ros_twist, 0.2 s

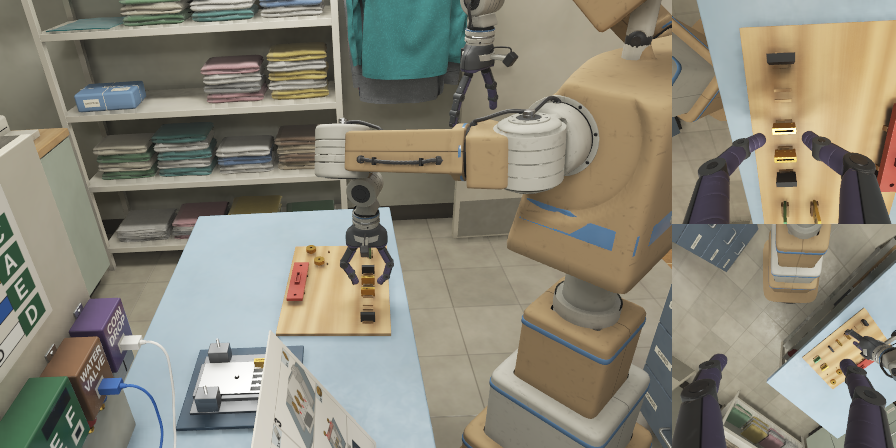R 343 -50 393, 0 0 -100, 0 100 0, 126, tips 0 -74 146, 0 74 147. L 401 234 58, 0 0 -100, 71 71 0, 41, tips 0 29 146, 0 -29 147. Base. Camera -312 919 780, 66 -56 -50, -67 -74 -5

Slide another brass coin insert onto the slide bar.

right_twist: {linear: {x: 0.000, y: 0.000, z: 0.000}, angular: {x: 0.00, y: 0.00, z: 0.00}}
right_gripper: {position: 0.126}
right_thumb: {thumb_x: 0.000, thumb_y: 0.000, thumb_z: 0.000}
right_index: {index_x: 0.000, index_y: 0.000, index_z: 0.000}
left_twist: {linear: {x: 0.000, y: -0.001, z: -0.029}, angular: {x: 0.00, y: 0.00, z: 0.00}}
left_gripper: {position: 0.041}
left_thumb: {thumb_x: 0.000, thumb_y: 0.000, thumb_z: 0.000}
left_index: {index_x: 0.000, index_y: 0.000, index_z: 0.000}
cmd_vel: {linear: {x: 0.000, y: 0.000}, angular: {z: 0.00}}
